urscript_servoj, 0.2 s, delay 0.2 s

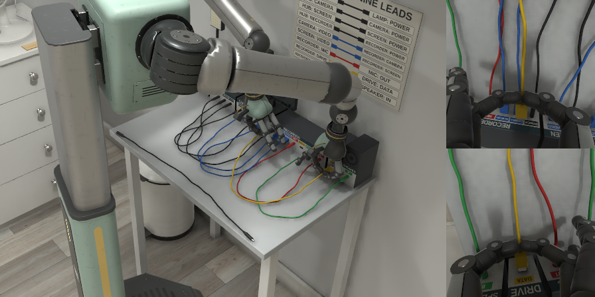R joints 76 14 -115 60 -58 9 34, 570 -116 32, -9 9 -99, -26 96 11, 0, tips 0 -10 129, 23 77 145, 0 6 131, -23 78 145. L joints 76 28 -110 103 -59 -24 88, 463 87 71, 13 -8 -99, -28 95 -12, 0, tips 0 11 129, 23 -83 144, 0 -6 131, -23 -77 146. Torso joints 867. Base. Camera -299 -1196 1156, 35 71 -61, 90 -43 2
servoj([1.3315, 0.2468, -2.0081, 1.0445, -1.0198, 0.1586, 0.5881]) # right
rq_move(255) # right
set_thumb([0.000, -0.010, 0.129]) # right
set_index([0.023, 0.077, 0.145]) # right
set_middle([0.000, 0.006, 0.131]) # right
set_ring([-0.023, 0.078, 0.145]) # right
servoj([1.3241, 0.4835, -1.9189, 1.7938, -1.0308, -0.4197, 1.5281]) # left
rq_move(255) # left
set_thumb([0.000, 0.011, 0.129]) # left
set_index([0.023, -0.083, 0.144]) # left
set_middle([0.000, -0.006, 0.131]) # left
set_ring([-0.023, -0.077, 0.146]) # left
set_torso([0.867])
set_base([0.000, 0.000, 0.0000])

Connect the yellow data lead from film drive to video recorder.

servoj([1.3294, 0.2273, -2.0124, 1.0055, -1.0215, 0.1758, 0.5747]) # right
set_thumb([0.000, -0.004, 0.126]) # right
set_index([0.023, 0.078, 0.145]) # right
set_middle([0.000, -0.004, 0.124]) # right
set_thumb([0.000, 0.004, 0.126]) # left
set_index([0.023, -0.089, 0.140]) # left
set_middle([0.000, 0.004, 0.125]) # left
set_base([0.000, 0.000, -0.0001])
